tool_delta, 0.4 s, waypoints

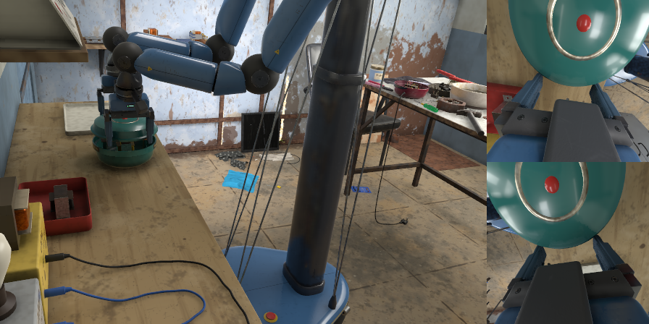R -339 447 1256, 5 99 -13, -93 0 -37, 94. L -269 448 1082, -4 99 11, 93 -1 37, 94. Base. Camera 1350, 3 41 91, 100 -8 0

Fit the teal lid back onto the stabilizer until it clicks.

R500499500500501500500 L505500500500502501499 B500500500
